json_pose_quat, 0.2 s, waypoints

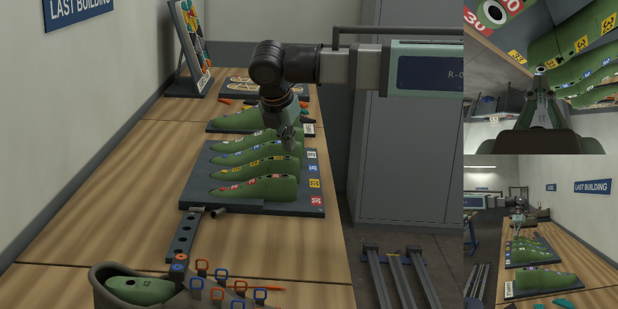R 527 -194 107, -22 -44 -87, 88 -47 2, 0. Camera 547 1041 517, 8 -94 -34, -100 -9 2
{"arm": {"position": [0.527, -0.194, 0.107], "rotation": [0.139, 0.830, 0.495, -0.215], "gripper": 0.000}}

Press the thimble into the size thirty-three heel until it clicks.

{"arm": {"position": [0.528, -0.196, 0.104], "rotation": [0.017, 0.885, 0.465, -0.028]}}
